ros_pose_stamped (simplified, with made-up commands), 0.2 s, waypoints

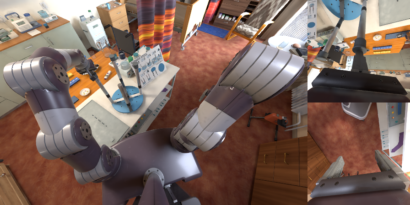R 199 -420 391, -1 0 -100, 85 53 0, 94. L 619 239 438, 53 10 -84, -19 98 0, 0. Base. Camera 0 -21 927, 48 -14 -86, -27 -96 0
right_pose: {position: {x: 0.1992, y: -0.4204, z: 0.3914}, orientation: {x: -0.484, y: -0.875, z: 0.000, w: 0.004}}
right_gripper: {position: 0.0940}
left_pose: {position: {x: 0.6186, y: 0.2385, z: 0.4380}, orientation: {x: -0.092, y: 0.955, z: 0.027, w: 0.280}}
left_gripper: {position: 0.0000}
base: {forward: 0.0000, left: 0.0000, turn_left: 0.000}

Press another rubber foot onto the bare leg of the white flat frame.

right_pose: {position: {x: 0.1998, y: -0.4202, z: 0.3915}, orientation: {x: -0.484, y: -0.875, z: 0.000, w: 0.004}}
left_pose: {position: {x: 0.6161, y: 0.2384, z: 0.4103}, orientation: {x: -0.092, y: 0.959, z: 0.027, w: 0.267}}
left_gripper: {position: 0.0002}
